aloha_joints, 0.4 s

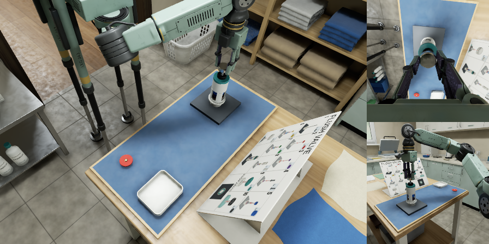R joints 30 118 -71 92 -60 106 -31, 651 184 227, 0 0 -100, 98 21 0, 38. Torso joints 618. Base. Camera 1074 -384 804, -44 41 -80, 64 77 5
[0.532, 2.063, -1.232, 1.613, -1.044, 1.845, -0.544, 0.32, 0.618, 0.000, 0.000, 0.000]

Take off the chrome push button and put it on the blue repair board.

[0.589, 2.081, -1.209, 1.639, -1.014, 1.848, -0.409, 0.24, 0.618, 0.000, 0.000, 0.000]
